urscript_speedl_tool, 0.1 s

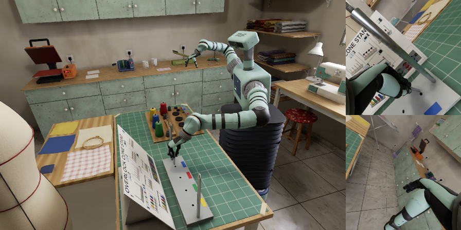R 140 466 1711, 0 100 1, -89 0 45, 81, tips 13 -10 103, 18 89 104, 3 90 105. L -19 651 772, 0 100 0, 96 0 29, 0, tips 12 -32 105, 20 -41 105, 6 -46 105. Base. Camera 1607, -2 48 88, 100 4 0

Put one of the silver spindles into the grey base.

speedl(in_tool([0.000, 0.000, 0.000, 0.00, 0.00, 0.00]), a=5) # right
rq_move(0) # right
set_thumb([0.000, 0.000, 0.000]) # right
set_index([0.000, 0.000, 0.000]) # right
set_middle([0.000, 0.000, 0.000]) # right
speedl(in_tool([-0.007, 0.011, 0.017, 0.00, 0.00, 0.00]), a=5) # left
rq_move(255) # left
set_thumb([0.000, 0.000, 0.000]) # left
set_index([0.000, 0.000, 0.000]) # left
set_middle([0.000, 0.000, 0.000]) # left
set_base([0.000, 0.000, 0.00])
